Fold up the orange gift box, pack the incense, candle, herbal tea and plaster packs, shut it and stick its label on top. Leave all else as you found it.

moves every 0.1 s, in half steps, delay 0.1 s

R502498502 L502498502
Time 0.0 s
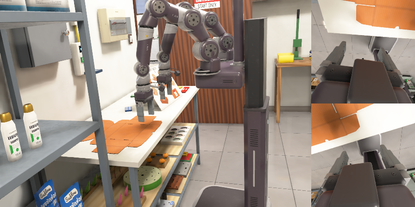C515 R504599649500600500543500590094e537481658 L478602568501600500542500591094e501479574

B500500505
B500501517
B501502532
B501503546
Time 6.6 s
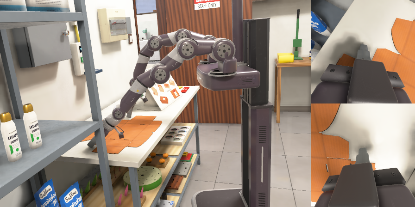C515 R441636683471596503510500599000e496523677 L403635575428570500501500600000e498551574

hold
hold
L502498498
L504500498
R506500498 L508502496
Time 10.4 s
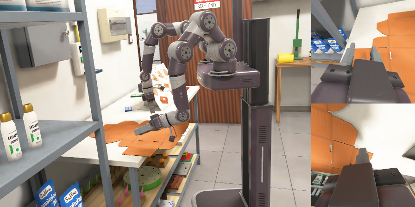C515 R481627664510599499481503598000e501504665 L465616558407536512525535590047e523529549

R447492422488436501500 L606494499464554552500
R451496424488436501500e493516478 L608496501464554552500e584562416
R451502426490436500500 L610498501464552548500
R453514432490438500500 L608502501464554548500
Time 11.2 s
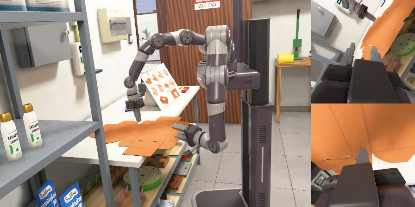C515 R461630635513599496408514537000e497520649 L512617558436496577522595524047e553552522

R502522502 L521574511475538531500
R502512502 L507572518485522519500
R502510502 L494552536492510508500
R502510502 L484530551
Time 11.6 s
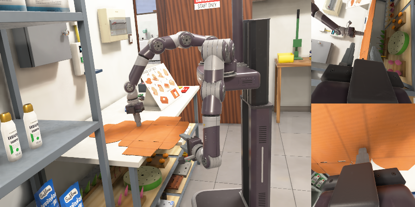C515 R461635634513599496407514535000e497525649 L517632560460498592501600502047e549568524

R502510504 L480512555
R502510504 L478504553
L478502551
R502510504 L480500549
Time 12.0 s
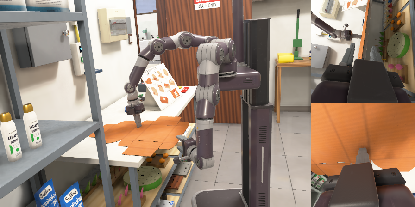C515 R461636634512599495407513535000e497526649 L513636571462499592500600501047e543570530

L484498545
L487498533498498500460
L493498516498498502460
L498500506500500500465
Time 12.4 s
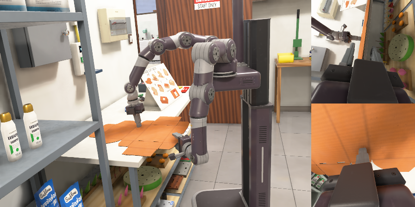C515 R461636634513599495407514535000e496526649 L509637580462500592500600500035e539569535

L500500502
L500498502500500500500
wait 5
L498500504
L498500506
hold
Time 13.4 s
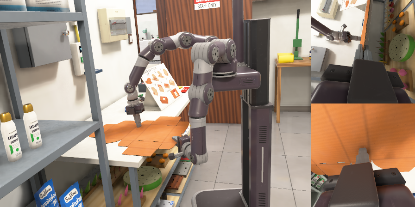C515 R461636634512599495407513535000e496526649 L509637581461499592500600501007e538569535

hold
L496484504495500488500
L496466504491500476500
R504510502 L492446506484500463500
L488434507482500453500
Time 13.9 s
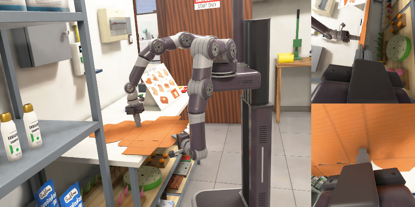C515 R461636634512599495407513535000e496526649 L508633581462506592509600497007e537562534

L482430509482500449500
L480430511482502451500
L477434513484502457500
L473438515486502461500
